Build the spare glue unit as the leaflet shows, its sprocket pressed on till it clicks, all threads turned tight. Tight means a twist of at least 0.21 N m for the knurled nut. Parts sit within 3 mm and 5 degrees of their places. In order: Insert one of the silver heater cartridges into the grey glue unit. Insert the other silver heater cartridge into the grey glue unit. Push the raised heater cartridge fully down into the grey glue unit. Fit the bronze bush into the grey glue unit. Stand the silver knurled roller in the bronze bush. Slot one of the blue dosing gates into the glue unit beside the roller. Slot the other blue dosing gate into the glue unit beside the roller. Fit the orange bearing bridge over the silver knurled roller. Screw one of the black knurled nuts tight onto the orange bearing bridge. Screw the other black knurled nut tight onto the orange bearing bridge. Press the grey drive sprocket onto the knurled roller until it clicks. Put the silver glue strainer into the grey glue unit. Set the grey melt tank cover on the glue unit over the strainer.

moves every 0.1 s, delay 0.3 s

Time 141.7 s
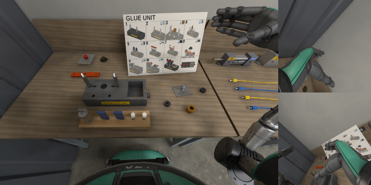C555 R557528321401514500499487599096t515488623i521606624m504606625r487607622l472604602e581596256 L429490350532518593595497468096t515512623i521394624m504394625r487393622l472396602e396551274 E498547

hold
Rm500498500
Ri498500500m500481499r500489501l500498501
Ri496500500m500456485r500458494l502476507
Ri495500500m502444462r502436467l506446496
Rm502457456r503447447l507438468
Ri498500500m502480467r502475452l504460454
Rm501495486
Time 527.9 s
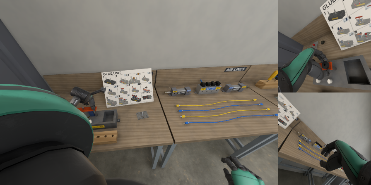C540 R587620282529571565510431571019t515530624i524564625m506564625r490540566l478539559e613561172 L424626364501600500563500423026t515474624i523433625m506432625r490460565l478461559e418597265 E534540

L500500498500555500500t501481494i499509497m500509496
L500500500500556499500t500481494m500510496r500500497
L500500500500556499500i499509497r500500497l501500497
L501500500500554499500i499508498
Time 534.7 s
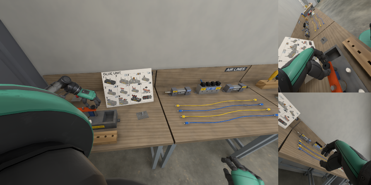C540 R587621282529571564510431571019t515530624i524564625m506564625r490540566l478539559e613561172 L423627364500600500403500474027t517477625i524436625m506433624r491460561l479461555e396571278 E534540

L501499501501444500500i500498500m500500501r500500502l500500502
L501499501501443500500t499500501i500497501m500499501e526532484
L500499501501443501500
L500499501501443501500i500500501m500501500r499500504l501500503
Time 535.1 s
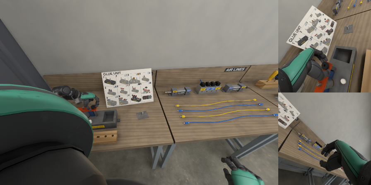C540 R587620283529571565510431571019t515530624i524564625m506564625r490540566l478539559e614561173 L423627364500600500452499412030t516477624i524432625m506431624r491460561l478461555e398578262 E534540

L500499500501443500500t500495500i500506500m500505500
L500498500501444500500t500496499i500503499m500502499
L501498501501460501500t500499500i500502500m500501500l500500501
L501499501500482501500t500499500i500502500m500501500
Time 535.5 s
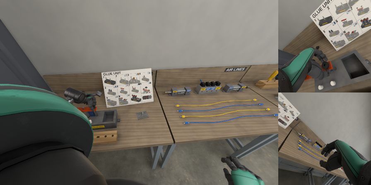C540 R587621283529571565510431571019t515530624i524564625m506564625r490540566l478539559e613561173 L424627364500600499532499405032t515477625i524429626m506430625r490460563l478461557e410591259 E534540

Lt500491498i499506499m500505499r500499499l500500499
Lt501483495i499510497m500509497r500500497l501500497
Lt502480494i498510497m500511496
L500499499r500500497
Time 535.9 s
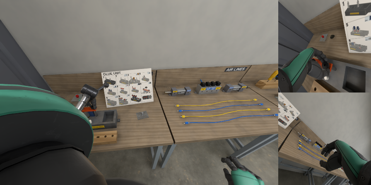C540 R587621282529571564510431571019t515530624i524564625m506564625r490540566l478539559e613561172 L423627364500600500578500437027t515474624i524433626m506432625r490460566l479461560e420599267 E534540

L500499499500506500500i498510497m499511496r500500497l501500497
L500500499500527500500e479488483
L500500499499546500500t501482494r500500497
L501500499499554500500i499509497r500499497l500500498
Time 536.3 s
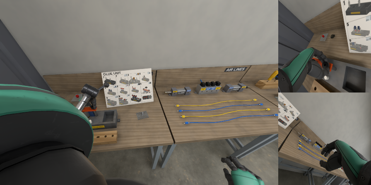C540 R587621282529571565510431571019t515530624i524564625m506564625r490540566l478539559e613561172 L424627364500600500578500437020t516470624i523436625m507433625r490460563l479461557e421599268 E534540

L501501499500556500500
L501501499500556500500t499483495m500509497r500499497l500499498
L501501500500556499500
L501501500499556499500
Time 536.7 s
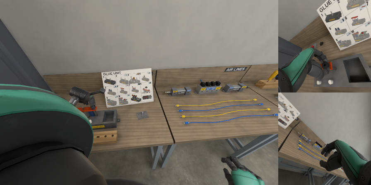C540 R587620282529571565510431571019t515530624i524564625m506564625r490540566l478539559e614561173 L424626364499600499532499405020t517470624i523436625m505434625r490460560l479461554e410591260 E534540

L501501500500556499500t500484495i499507498r500499499l500499499
L501501500500556499500t500485496i499506499m501507498
L501501501499555499500t500490497i500503499m500505498
L502501501499556499500t500497500i500501500m500501500l500501500
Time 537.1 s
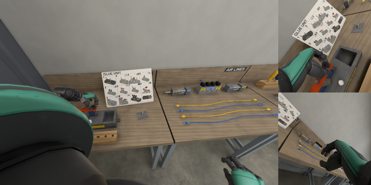C540 R587620283529571565510431571019t515530624i524564625m506564625r490540566l478539559e614561173 L423626364499600500451499413020t515471624i523437624m505435625r490459557l479460552e397577262 E534540

L502500501499542499500t500499500i500499500m499499500r500501500l500501501
L501500501500501499500t499499499i500497500m500497500
L501501500500463500500t498499499i500497500m500496500
L501501499500447500500t498499499i500496500m500496500
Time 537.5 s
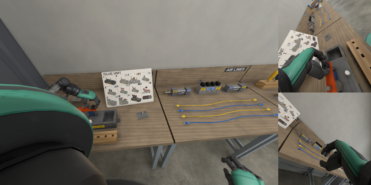C540 R587620283529571565510431571019t515530624i524564625m506564625r490540566l478539559e614561173 L424626364499600501403500477021t516473624i523438624m506436624r490459557l478459551e396570279 E534540

L501500499500444500500t500500499i500496500
L501499500500443500500t502500500e508518461
L501499501501443500500m500499500e516525468
L500499502501443501500i500499500r500501502l501500502
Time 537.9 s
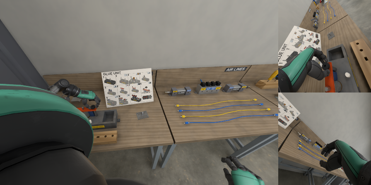C540 R587620282529571565510431571019t515530624i524564625m506564625r490540566l478539559e614561172 L423627364500600500415500447028t514476624i523435625m505432625r490459557l478460552e396573271 E534540

L500499501501443501500t500501500i500498500m501499500r500499505l501500503e527531490
L499498501502443501500i500498501m501499501r500500505l500501503
L499498501502443500500t500496501i500502501m501503501r500500507l500501506
L500498501501443500500t500496500m500504500
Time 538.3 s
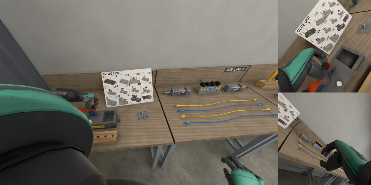C540 R587620282529571565510431571019t515530624i524564625m506564625r490540566l478539559e613561172 L423627364500600499491499400030t515476624i523432625m505430625r490460558l478460553e404586258 E534540

L501497501501457501500t500495500i500505500m500505500
L501498501500498501500i500501499m500501499
L500500500500536501500t500492498i500504499m500505498r500499498l501499498e474482482
L499500499500552500500t501485496i499507498m500508497r500500497
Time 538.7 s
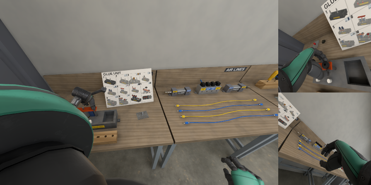C540 R587621283529571565510431571019t515530624i524564625m506564625r490540566l478539559e613561173 L424627364501600499559499420027t515474625i524432626m506432626r491460565l478461559e416596263 E534540

L500499499500555500500t501481494i499508498m500509497l501500497
L500500500500556500500r500500497l500500498
L501500500500556499500t500482494i499510497m500512496r500500497l500500498
L501500501500556499500l500500498
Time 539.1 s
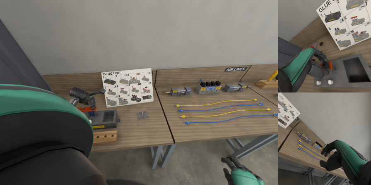C540 R587621282529571565510431571019t515530624i524564625m506564625r490540566l478539559e613561172 L424627364500600499531499405022t516471624i524435625m506433625r490459564l479460558e410591259 E534540

L501500501500555499500r499500497l501499498e489482528
L501499501500555499500t501480494i499507498m499509497l501499498
L501499501499556499500t501486496i499504499m500506498r500500499l500500499
L501499501499556499500t500496499i500501500m500501500r500500501l500501501
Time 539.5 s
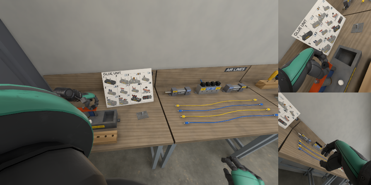C540 R587620282529571565510431571019t515530624i524564625m506564625r490540566l478539559e614561173 L424627364499600500451499413020t516471624i524437624m506434625r491460561l479460555e397577262 E534540

L502499501500542499500t499500500i500499500m501499500
L502499501500501499500t499500500i500498500m500498500r500500501
L502500501500463500500t498500500i500497500m500497500
L501500499500447500500t499500499i500497500m500496500e497514454
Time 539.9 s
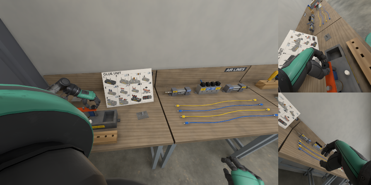C540 R587621282529571565510431571019t515530624i524564625m506564625r490540566l478539559e614561173 L423627364500600500401500484022t517473624i524437625m506435625r490460560l479460554e397570282 E534540

L501500498500444500500t500500499i500497500
L501499499501444500500e508519460
L501499501501444500500e518527468
L500499502501443500500i500498500m500499500r500500502l500500502
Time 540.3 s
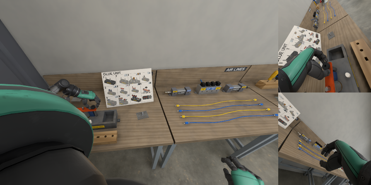C540 R587621282529571565510431571019t515530624i524564625m506564625r490540566l478539559e614561173 L423627364500600500421500438029t515476624i524434624m507431625r490460561l479461555e396574267 E534540

L500498502501443501500t500501500r500499503
L500498501501443501500i500498501r500499503
L500498501502443500500t500497501i500502501m500503501r500500504l500500503
L500498501502443500500m500504501
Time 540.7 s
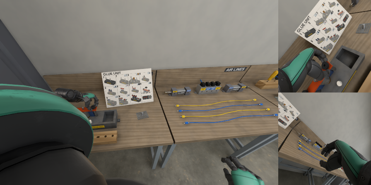C540 R587621283529571565510431571019t515530624i524564625m506564625r490540566l478539559e613561173 L423627364500600499491499400030t515476624i524432624m507430625r490460562l479461556e404586258 E534540

L500498501501450501500t500496500i500504500m500504500
L501498500500470501500t500499499i500501499m500501499
Lt500494498i499503499m499503498r500500499l501500499
Lt501486496i499506498m499507497r500500497l501500497
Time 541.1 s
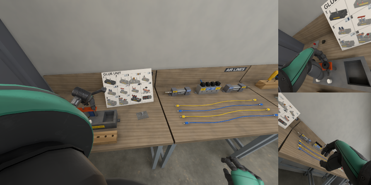C540 R587621282529571565510431571019t515530624i524564625m506564625r490540566l478539559e613561173 L424627364501600500566500425027t516474625i524433626m507432626r491460566l478461559e419598266 E534540

Lt501484496i499508498m499508497
Lt501485496i499508498m500508497r500500497
L500499500t501483495i499510498m500509497r500500497l500500498
L500499500500516500500m500510497l500500498
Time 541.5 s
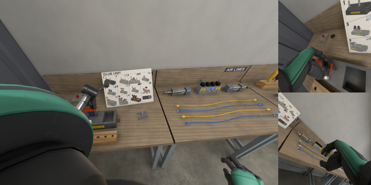C540 R587621282529571565510431571019t515530624i524564625m506564625r490540566l478539559e613561172 L424627364500600500578500437022t516471623i523434625m506433625r491460564l479461558e421599268 E534540

L500500500500539500500t500482495r500500497l500499498
L500500499500552500500t501482494i499510497r499500497l501499498e464475473
L500500499500555500500
L501501500499556500500i498509497r500499497l500499498
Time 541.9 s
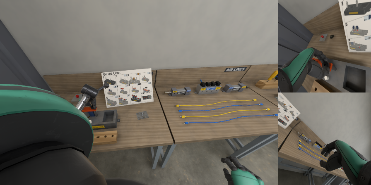C540 R587621282529571565510431571019t515530624i524564625m506564625r490540566l478539559e613561172 L424627364500600499566500425021t516470624i524436625m506434625r491460561l479461555e416596263 E534540

L501501500499556499500
L501501500500555499500
L501501500500555499500t502481494r499499499l500499499e485479522
L501501500499556499500
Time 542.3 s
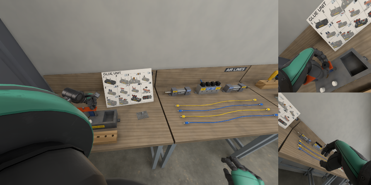C540 R587620283529571565510431571019t515530624i524564625m506564625r490540566l478539559e614561173 L424626364499600499490499401020t515471624i524436625m506434625r490460558l479459553e401581259 E534540

L502501501499556499500t502482494i499507498m500508497
L502501501500556499500t501492498i500503499m500503499
L502500501499554499500t500499500i500499500m500499500r501500500l500501501
L502500501499523499500t499500499i500498500m500498500
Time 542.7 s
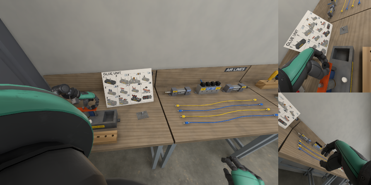C540 R587620283529571565510431571019t515530624i524564625m506564625r490540566l478539559e614561173 L423626364499600500427499432021t515471624i523437625m506435625r490459557l478458552e396575267 E534540

L502500501500479500500t499500499i500497500m500496500
L502501499500452500500t498499499i500497500m500496500
L501500497500445500500t499499500i500496501e498512453
L500500498500444500500i500497500m500498500e502511458
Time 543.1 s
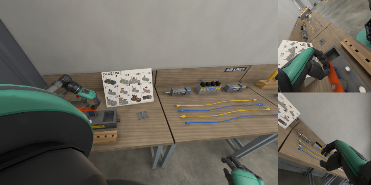C540 R587620282529571564510431571019t515530624i524564625m506564625r490540566l478539559e614561172 L423626364500600501401500483026t516476624i523436624m506434624r491459557l478459552e396571278 E534540

L501500500501443500500e513523464
L501500501501443500500i500499500m500499501r500501502l501500501
L501499502501443500500t500501501i500498501r500503503l500500502e526532485
L500498501501443500500m500499501r499501506l501503503
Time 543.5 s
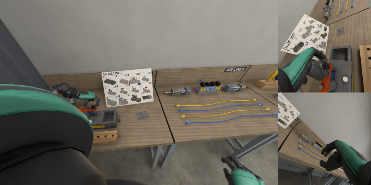C540 R587620283529571565510431571019t515530624i524564625m506564625r490540566l478539559e614561173 L423627364499600500443499418030t514476624i523432625m506431624r491459557l478459552e398578261 E534540

L499498501501443500500t500499500m500501500r499500508l500502506
L499498501501443501500t501494500i501505500m500505500
L500498501501444501500t501497500i500501500m500501500l500500504
L501499500501476501500t501492498i500503499m500503499r500499500l501500501
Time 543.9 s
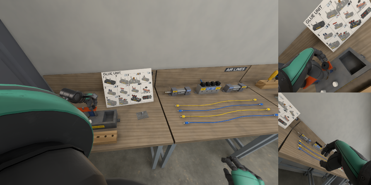C540 R587620282529571565510431571019t515530624i524564625m506564625r490540566l478539559e613561172 L424627364500600499522499402032t514477625i523430625m506430625r490461561l479461555e410592259 E534540

L501500500500520501500t501485496i499506498m500506497r500500497l501499498e485490489
L500500499499547501500t502480494i499510498m500510497
L500499499499555500500m500509497r500500497l501500497
L500500500500556499500t501481494i499508498m500510497r500500497l501500498
